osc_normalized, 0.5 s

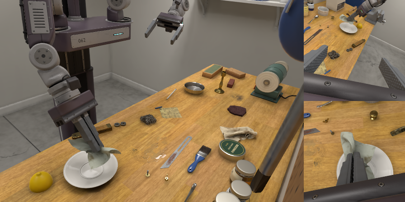R 570 -374 994, 57 10 -81, 16 -99 -1, 2. L 382 123 1180, 21 -87 -44, -96 -27 8, 110. Camera 949 -641 1395, -53 69 -49, 77 63 6

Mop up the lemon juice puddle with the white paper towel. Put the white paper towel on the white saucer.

[-0.038, -0.074, -0.031, -0.011, 0.021, -0.022, 0.95, 0.000, -0.003, 0.000, 0.000, 0.000, 0.000, -1.00]
